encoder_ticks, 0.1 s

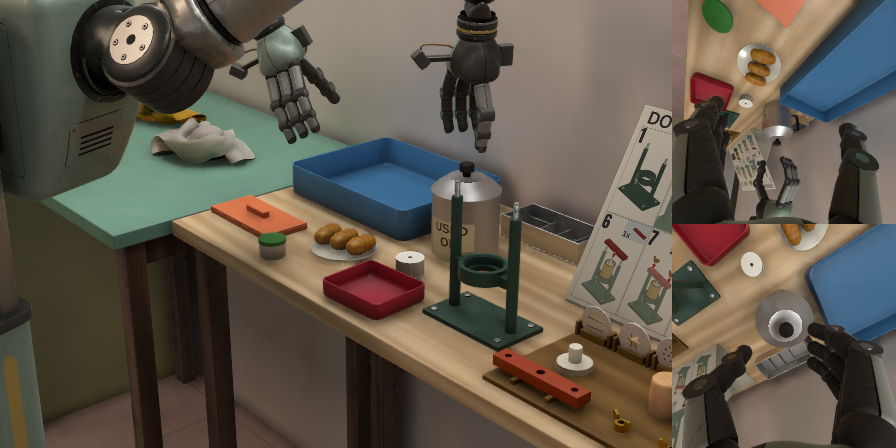R joints -37 137 24 93 -60 35 81, 555 -414 1057, 4 5 -100, 67 74 6, 65, tips 0 -47 145, 23 35 147, 0 35 147, -23 35 147. L joints 105 8 -91 101 -63 0 21, 492 -169 1064, 20 -45 -87, 96 28 8, 126, tips 0 76 145, 23 -74 147, 0 -74 147, -23 -74 147. Torso joints 733. Base. Camera -898 -1193 1584, 75 54 -38, 57 -82 -2
1626,3604,2321,3107,1366,2448,2964,65,0,-47,145,23,35,147,0,35,147,-23,35,147,3240,2140,1014,3200,1336,2044,2290,126,0,76,145,23,-74,147,0,-74,147,-23,-74,147,733,0,0,2048

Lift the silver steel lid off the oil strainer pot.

1594,3588,2329,3118,1394,2410,2992,50,0,-37,145,23,30,147,0,30,147,-23,30,147,3156,2160,1053,3227,1359,1939,2511,126,0,76,145,23,-74,147,0,-74,147,-23,-74,147,734,0,0,2048
